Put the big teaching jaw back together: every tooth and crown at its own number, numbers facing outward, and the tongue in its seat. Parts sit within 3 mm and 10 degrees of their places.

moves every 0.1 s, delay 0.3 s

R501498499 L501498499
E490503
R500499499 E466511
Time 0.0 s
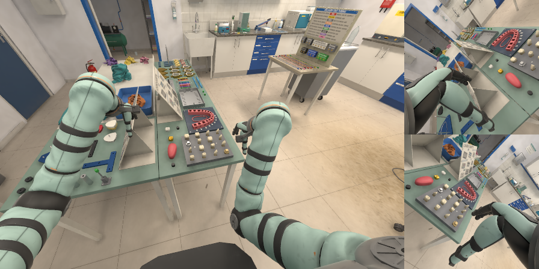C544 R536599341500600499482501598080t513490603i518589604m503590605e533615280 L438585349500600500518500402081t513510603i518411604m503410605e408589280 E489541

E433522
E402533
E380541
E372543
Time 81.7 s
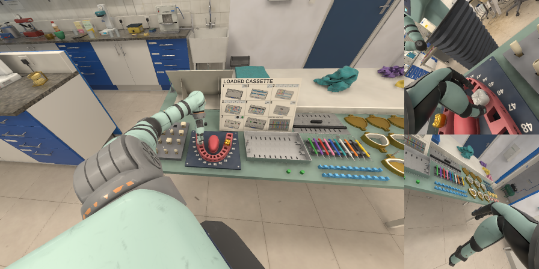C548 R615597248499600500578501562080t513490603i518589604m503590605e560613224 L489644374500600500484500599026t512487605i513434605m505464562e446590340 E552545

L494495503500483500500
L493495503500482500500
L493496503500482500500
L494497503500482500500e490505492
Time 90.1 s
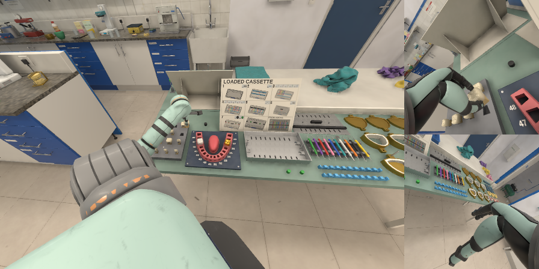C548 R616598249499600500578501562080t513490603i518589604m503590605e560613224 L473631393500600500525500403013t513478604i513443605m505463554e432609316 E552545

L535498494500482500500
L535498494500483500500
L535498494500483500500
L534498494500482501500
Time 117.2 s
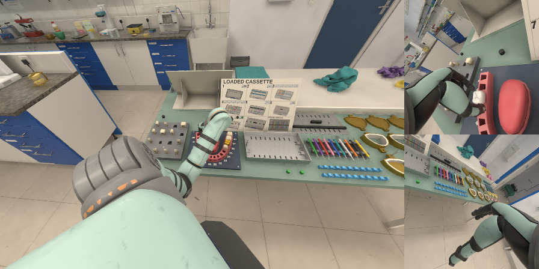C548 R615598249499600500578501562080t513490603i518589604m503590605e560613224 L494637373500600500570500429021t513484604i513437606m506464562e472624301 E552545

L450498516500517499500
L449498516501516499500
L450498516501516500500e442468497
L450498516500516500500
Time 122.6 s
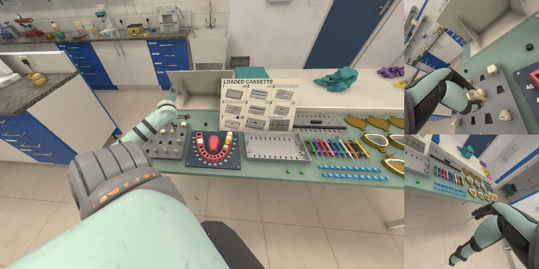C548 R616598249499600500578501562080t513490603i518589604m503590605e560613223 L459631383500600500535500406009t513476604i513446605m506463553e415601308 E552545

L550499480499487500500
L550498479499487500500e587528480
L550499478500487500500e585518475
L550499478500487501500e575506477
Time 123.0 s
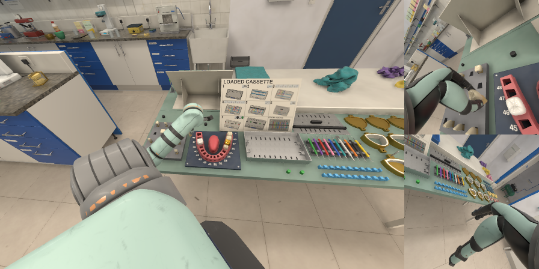C548 R616598249499600500578501562080t513490603i518589604m503590605e560613223 L480631375500600501554500416009t513476604i513446605m506463553e439616310 E552545

L549500479499487501500e566497480
L549501479499486500500
L541505482500488500500
L527509488501492501500
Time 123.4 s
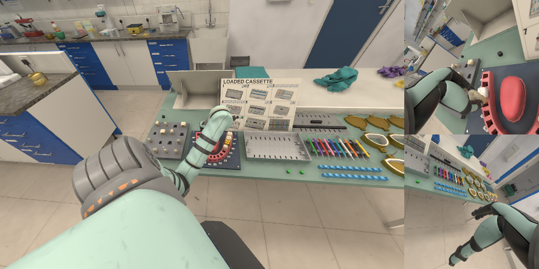C548 R615598249499600500578501562080t513490603i518589604m503590605e560613224 L498630367501600501569500427009t513476604i513446605m506463553e474624301 E552545

L513509493500495500500
L504504497
hold
hold
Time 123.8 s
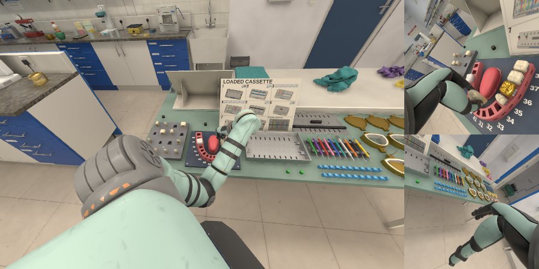C548 R615598249499600500578501562080t513490603i518589604m503590605e559613224 L517633360500600500581500442009t513476604i513446605m506463553e493620294 E552545

hold
hold
hold
L498499500
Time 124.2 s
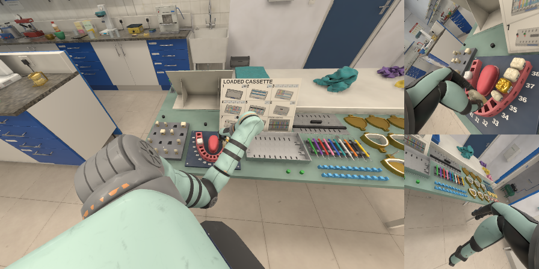C548 R615598249499600500578501562080t513490603i518589604m503590605e559613224 L520635359500600500583500444009t513476604i513446605m506463553e494620293 E552545

hold
hold
hold
L500507499e492502504
L500516498e488504504
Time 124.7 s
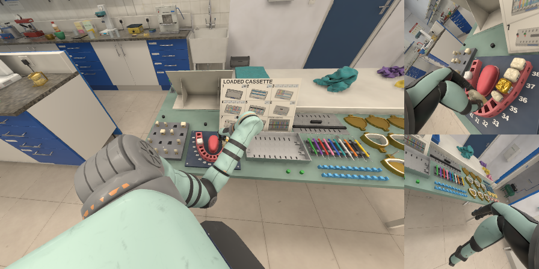C548 R615598249499600500578501562080t513490603i518589604m503590605e559613224 L519635359500600500583500444009t513476604i513446605m506463553e494620293 E552545

L499519499e490504501
L499519499501500500500t500487497e493503499
L499516499e495502498
L499512499e497501499
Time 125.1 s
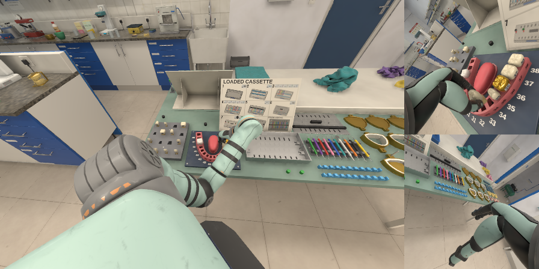C548 R615598249499600500578501562080t513490603i518589604m503590605e559613224 L519640359500600500583500444009t513476604i513446605m506463553e491621294 E552545

L499510499
L499508500
L499505500
L499502499
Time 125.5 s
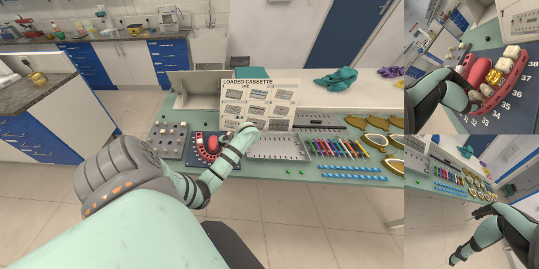C548 R615598249499600500578501562080t513490603i518589604m503590605e559613224 L519647359500600500583500444009t512476604i513446605m506463553e488622293 E552545

hold
hold
hold
Lt500493498i501506498
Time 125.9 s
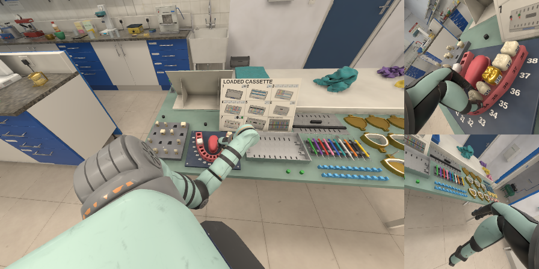C548 R615598249499600500578501562080t513490603i518589604m503590605e559613224 L519650359500600501583500444009t512476605i513446605m506463553e487623293 E552545

Lt499500500i500501500
Lt500501500i500499500
Lt500502500i500498500
Lt500502500i500498500
Lt500503500i500497500
Lt500505500i500495500m500501503
Lm500501506
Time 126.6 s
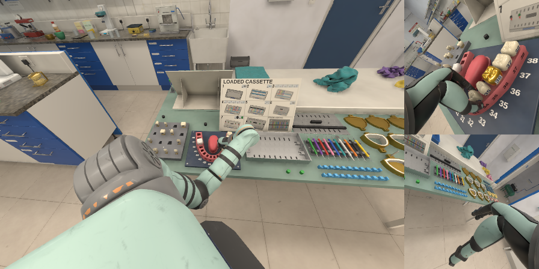C548 R615598249499600500578501562080t513490603i518589604m503590605e559613224 L519650359500600501583500444013t512479605i513444605m506463553e487623293 E552545

Lm500501506
Lt501501500m499500505
L500495499m499500504
L500489499
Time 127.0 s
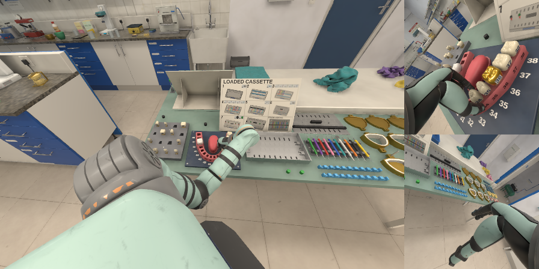C548 R615598249499600500578501562080t513490603i518589604m503590605e559613224 L519650359500600501583500444019t512483605i513440605m506464557e487623293 E552545

L499483499
L499477499m500499501e509497502
L494477501500503500500i500499501e502499504
L485481505500508500500e490503504
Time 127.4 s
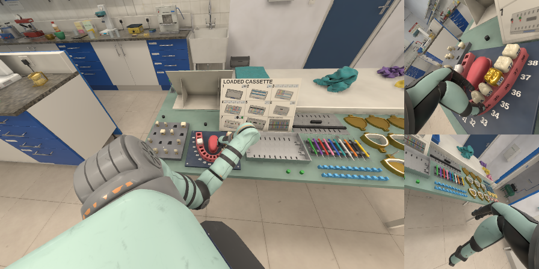C548 R615598249499600500578501562080t513490603i518589604m503590605e560613224 L519647359500600501583500444020t513483605i513439605m505464562e488623293 E552545

L474487508500513500500
L466493510500517501500
L462496511500518501500
L461497511500519500500
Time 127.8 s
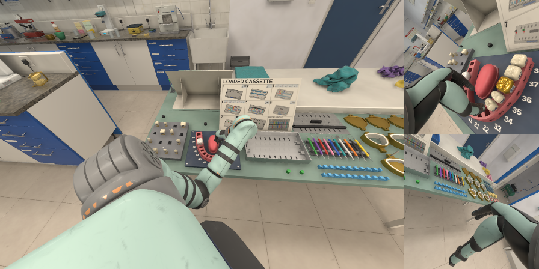C548 R615598249499600500578501562080t513490603i518589604m503590605e559613224 L515638360501600501578500437021t513483605i513437606m505463562e487623294 E552545

L461498512500519500500e436495515
L462499512500518500500e434488516
L462499511499518500500e433481514
L462498511499519500500
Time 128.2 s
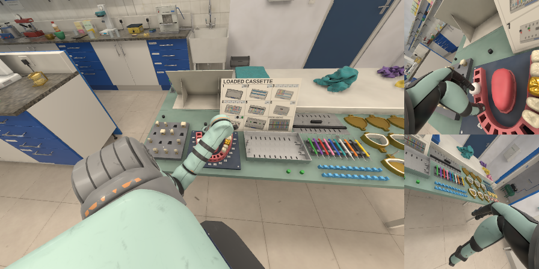C548 R615597249499600500578501562080t513490603i518589604m503590605e560613224 L498637365500600501557501418021t513483605i513437606m505463562e466625298 E552545

L462498511500519499500
L461498511500518499500
L461499511500518500500
L462501511500518500500
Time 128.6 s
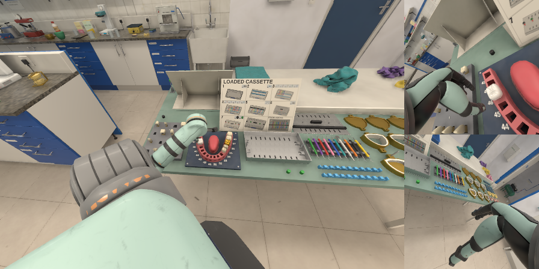C548 R615598249499600500578501562080t513490603i518589604m503590605e560613224 L482638371499600500531500405021t513483605i513437606m505463562e436617304 E552545

L467505510500517499500
L475511508500515499500
L484516504501510500500
L493519501
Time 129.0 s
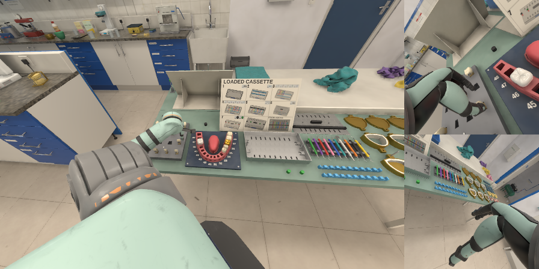C548 R616598249499600500578501562080t513490603i518589604m503590605e560613224 L465639376499600499503499400021t513483605i513437606m505463562e413602303 E552545

L498519499501501500500
L500515499
L500510499
L500506499
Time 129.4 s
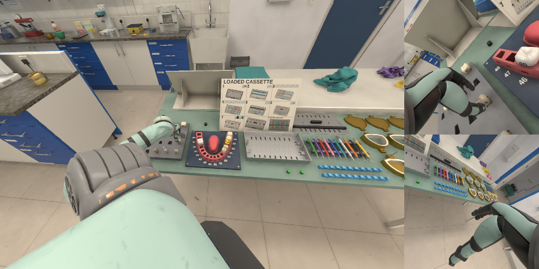C548 R616598249499600500578501562080t513490603i518589604m503590605e560613224 L460647378499600500490500400021t513483605i513437606m505463562e407598300 E552545

L500502499
hold
hold
hold
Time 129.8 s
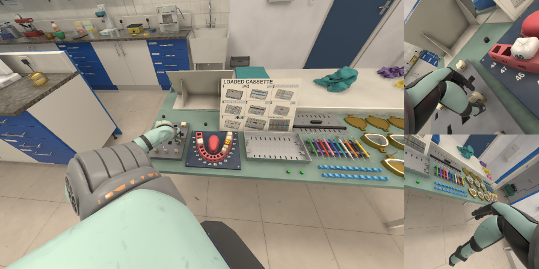C548 R616598249499600500578501562080t513490603i518589604m503590605e560613224 L460651378499600500490500400021t513483605i513437606m505463562e409600299 E552545

hold
L500498498
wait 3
Lt500494500i500507500
hold
Li500507500
Lt500495500i500507500
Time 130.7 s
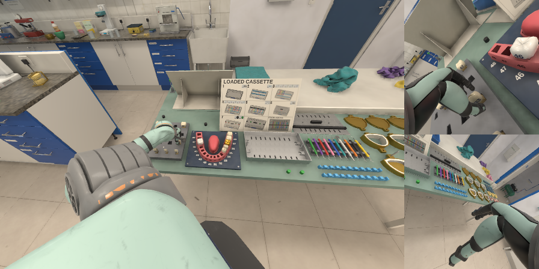C548 R616598249499600500578501562080t513490603i518589604m503590605e560613224 L460651378499600500490500400021t513483605i513437606m505463562e409600298 E552545

Lt500496500i501507500
Lt500500499i500504499
Lt500495498i501507497m500500499
Lt501489497i502511496m500500497
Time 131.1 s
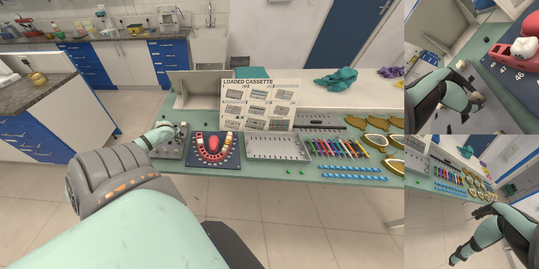C548 R616598249499600500578501562080t513490603i518589604m503590605e560613224 L460651378499600500490500400011t513477605i513445606m505463562e409600299 E552545

Lt501485496i502513496
Lm500500497
L500496498t501486496i501513496m500500497
L501492498499500499500
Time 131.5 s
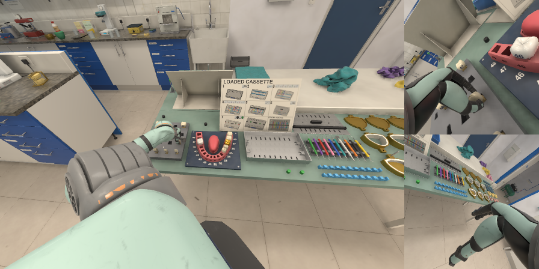C548 R616598249499600500578501562080t513490603i518589604m503590605e560613223 L460651378499600500490500400010t513478604i513448605m505463561e409600298 E552545

L501485499m500500497
L500478499
L501471498500497500500
L505466496500492500500m500500498
